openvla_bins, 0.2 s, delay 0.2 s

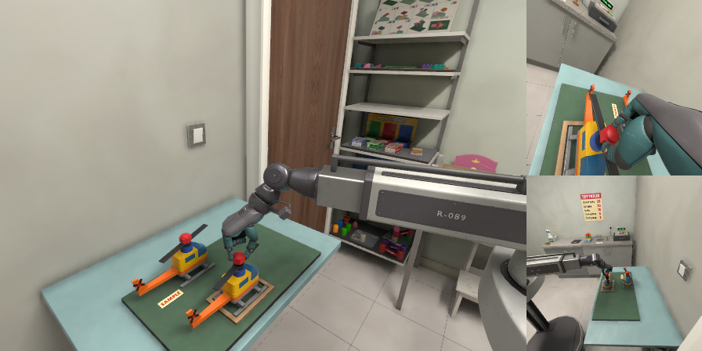R -64 207 709, -1 93 36, -96 9 -26, 8, tips 15 27 122, 15 68 123, 6 33 79, -8 29 71, -16 30 62. Base. Camera 613, 2 -93 -37

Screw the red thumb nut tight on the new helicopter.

128 128 128 126 197 155 0 128 128 128 128 128 128 128 128 127 128 128 127 128 128 127 128 128 128
